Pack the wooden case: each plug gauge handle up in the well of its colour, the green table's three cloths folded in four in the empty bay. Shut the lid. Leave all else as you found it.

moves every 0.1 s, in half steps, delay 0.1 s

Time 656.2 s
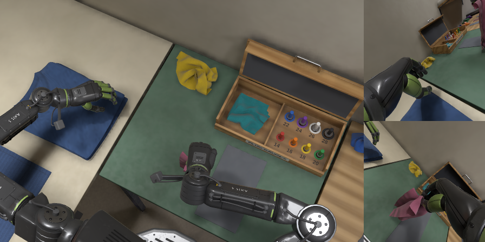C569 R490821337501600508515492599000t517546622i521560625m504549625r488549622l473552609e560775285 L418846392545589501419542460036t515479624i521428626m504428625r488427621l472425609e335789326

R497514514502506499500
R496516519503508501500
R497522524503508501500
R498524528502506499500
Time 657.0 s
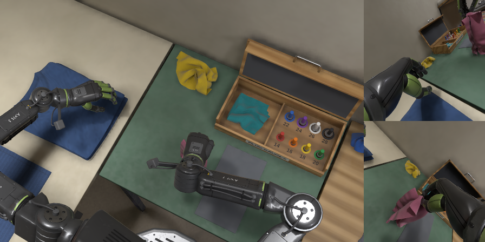C569 R489830349503599511523488597000t517547622i521560625m504549625r488549622l473552609e555780292 L418846392545589501419542460036t515479624i521428626m504428625r488427621l472425609e335788326

R495520532504502499500
R495522532504500499500
R497522531504500499500e483508514
R495522532504500499500
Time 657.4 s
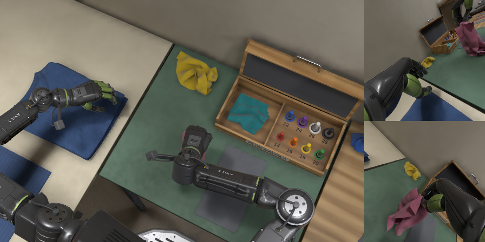C569 R488836356504599514524486596000t517547622i521560625m504549625r488549622l473552609e551784295 L418846392545589501419542460036t515479624i521428626m504428625r488427621l472425609e335788326

R495520532504498499500
R494522531504498499500
R496522529504498499500
R496522529504498499500
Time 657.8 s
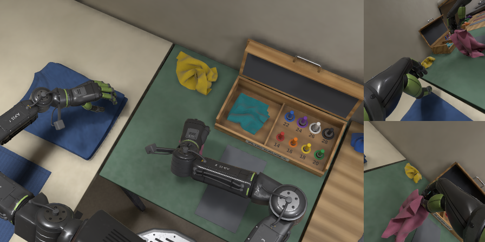C569 R487840363505599516523483596000t517547622i521560625m504549625r488549622l473552609e548786298 L418846392545589501419542460036t515479624i521428626m504428625r488427621l472425609e335788326

R496522529504498499500
R495522532506496501500
R494524531504496499500
R496524529504496499500
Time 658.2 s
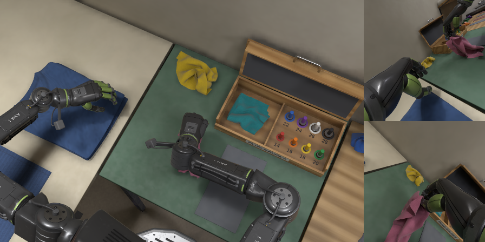C569 R485846372504598519521480596000t517547622i521560625m504549625r488549622l473552609e545790300 L418846392545589501419542460036t515479624i521428626m504428625r488427621l472425609e335788326

R496522529504496499500
R497522531506494498500
R497522531507494500500e482510510
R496522529506496501500e481508511
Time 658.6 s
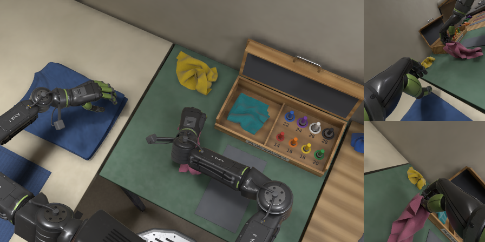C569 R484852379505597523517477596000t517547622i521560625m504549625r488549622l473552609e541794301 L418846392545589501419542460036t515479624i521428626m504428625r488427621l472425609e335788326

R496520527504496499500e481514508
R496516522504496499500
R497512517
R500508510502498499500
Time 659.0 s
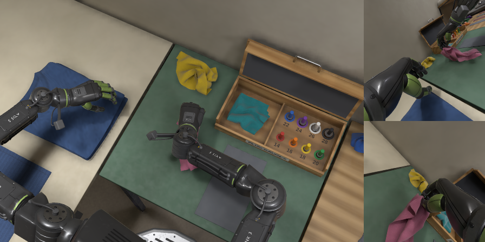C569 R483856386504597525515474596000t517547622i521560625m504549625r488549622l473552609e538797303 L418846392545589501419542460036t515479624i521428626m504428625r488427621l472425609e335788326

R499502503
hold
Ri499481492
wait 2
R501492494
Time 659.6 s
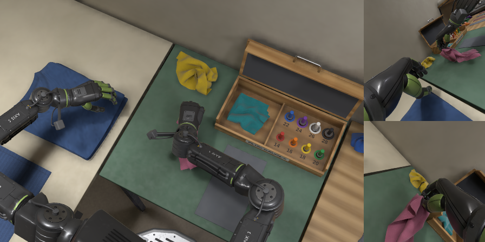C569 R483857387505597526514474596000t518547622i522560625m504549625r488549622l473552609e537798304 L418846392545589501419542460036t515479624i521428626m504428625r488427621l472425609e335788326

R499482488498500501500
R499472484497498502500
R498464479497498502500
R499458474496498501500
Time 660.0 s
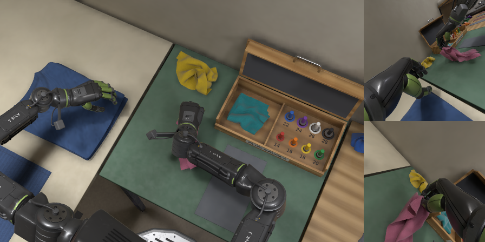C569 R483854385504597525513475596000t518547622i523560625m504549625r488549622l473552609e538796303 L418846392545589501419542460036t515479624i521428626m504428625r488427621l472425609e335788326

R497454471496498501500
R496452469494498502500e511464498
R497450471494498502500
R496452469493500500500
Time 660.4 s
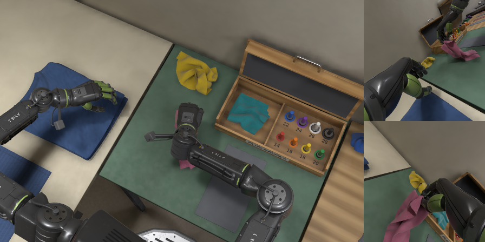C569 R482845379502598521512479597000t518547622i523560625m504549625r488549622l473552609e542790302 L418846392545589501419542460036t515479624i521428626m504428625r488427621l472425609e335788326

R495454467493500500500
R496454466494498502500
R498456465494498502500
R497456463494500502500
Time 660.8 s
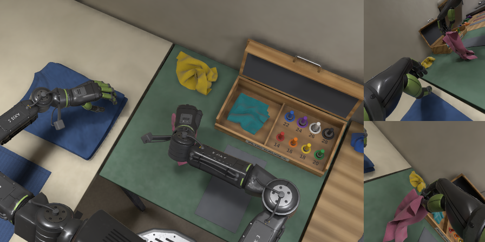C569 R481835373502599517511483598000t518547622i523560625m504549625r488549622l473552609e544783301 L418846392545589501419542460036t515479624i521428626m504428625r488427621l472425609e335788326

R496458462494500502500e505468494
R497460461493500500500
R496460459493500500500
R492462457493500500500
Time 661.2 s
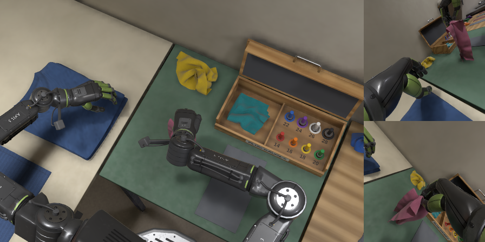C569 R480827365501599512511488599000t518547622i523560625m504549625r488549622l473552609e546777299 L418846392545589501419542460036t515479624i521428626m504428625r488427621l472425609e334788326

R493470454493500500500
R491478451491500501500
R489486449491500501500
R488492455491500501500
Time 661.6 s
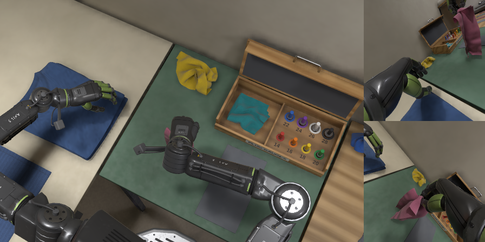C569 R478821356500600508511492599000t518547622i523560625m504549625r488549622l473552609e547773297 L418846392545589501419542460036t515479624i521428626m504428625r488427621l472425609e334788326

R489496459491500501500e494488502
R492496467
R494496477496500501500
R498498487
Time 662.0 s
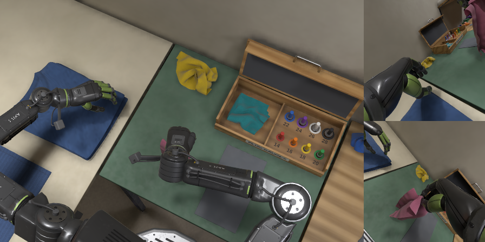C569 R475819346500600501512499599000t518547622i523560625m504549625r488549622l473552609e547771297 L418846392545589501419542460036t515479624i521428626m504428625r488427621l472425609e335788326

hold
hold
hold
hold
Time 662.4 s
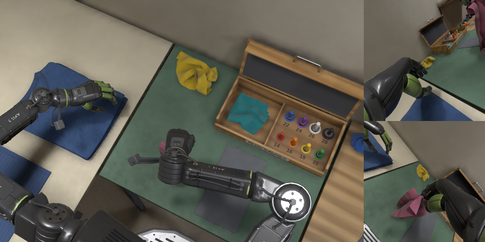C569 R475819345499600500512500599000t518547622i523560625m504549625r488549622l473552609e547771297 L418846392545589501419542460036t515479624i521428626m504428625r488427621l472425609e335788326

hold
hold
hold
hold
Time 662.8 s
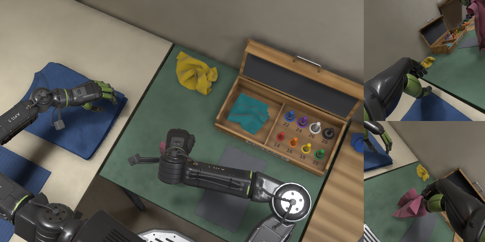C569 R475819345499600500512500599000t518547622i523560625m504549625r488549622l473552609e547771297 L418846392545589501419542460036t515479624i521428626m504428625r488427621l472425609e335788326

hold
R505492504502502499500
R510484508506506498500
R515476514509510499500
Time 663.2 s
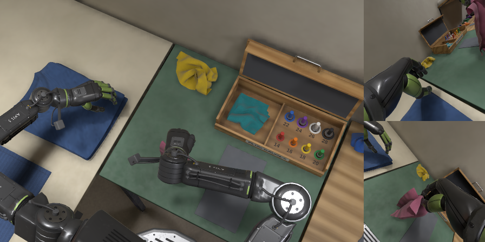C569 R475819346500600500512500599000t518547622i523560625m504549625r488549622l473552609e547770297 L418846392545589501419542460036t515479624i521428626m504428625r488427621l472425609e335788326

R519472521511512498500
R524466527512514497500
R529462531514518495500
R530460533514518495500
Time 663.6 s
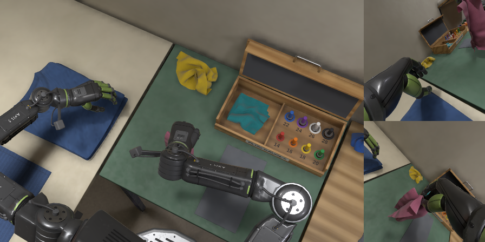C569 R479813351502600508521492597000t518547622i523560625m504549625r488549622l473552609e546768297 L418846392545589501419542460036t515479624i521428626m504428625r488427621l472425609e335788326

R530460533514518495500
R530462533514520495500
R531464532514520495500e490478500
R534468532514518495500
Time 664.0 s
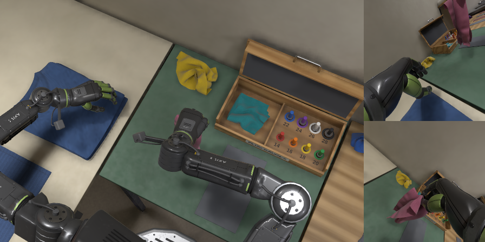C569 R486805359507598517534481592000t518547622i523560625m504549625r488549622l473552609e545764297 L418846392545589501419542460036t515479624i521428626m504428625r488427621l472425609e335788326

R537470533515518494500
R540472533513520494500
R540472533513520494500
R535476530511516495500
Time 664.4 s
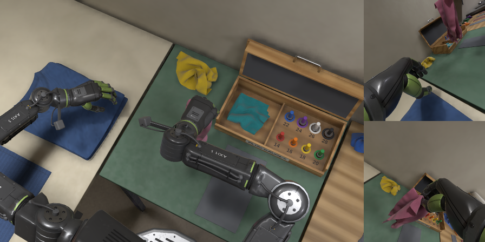C569 R494799368514596525546471584000t518547622i523560625m504549625r488549622l473552609e544761296 L418846392545589501419542460036t515479624i521428626m504428625r488427621l472425609e334788326

R530478523510514493500
R524482517507512495500
R517488510506508498500
R508494504504504499500e494492502
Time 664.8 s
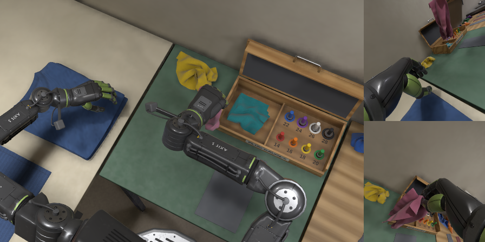C569 R501794374521593529554464576000t518547622i523560625m504548625r488549622l473552609e542760297 L418846392545589501419542460036t515479624i521428626m504428625r488427621l472425609e334788326

R504496499502502499500
hold
hold
R499498496
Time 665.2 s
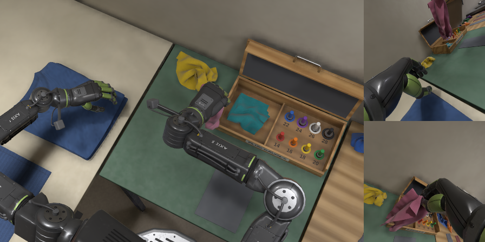C569 R502794375522593530555462575000t518547622i523560625m504548625r488549622l473552609e541758297 L418846392545589501419542460036t515479624i521428626m504428625r488427621l472425609e335788326

hold
hold
R501498494
hold
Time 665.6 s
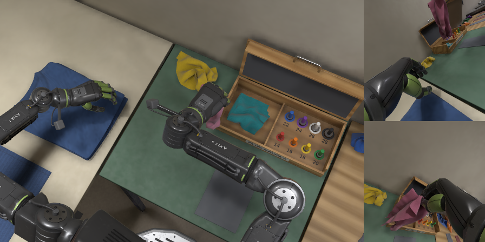C569 R502794375522593530555462575000t518547622i523560625m504548625r488549622l473552609e541758297 L418846392545589501419542460036t515479624i521428626m504428625r488427621l472425609e335788326

hold
hold
hold
hold
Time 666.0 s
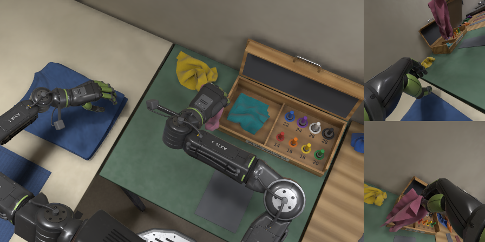C569 R502794375522593530555462575000t518547622i523560625m504548625r488549622l473552609e541758297 L418846392545589501419542460036t515479624i521428626m504428625r488427621l472425609e335788326

hold
hold
hold
hold
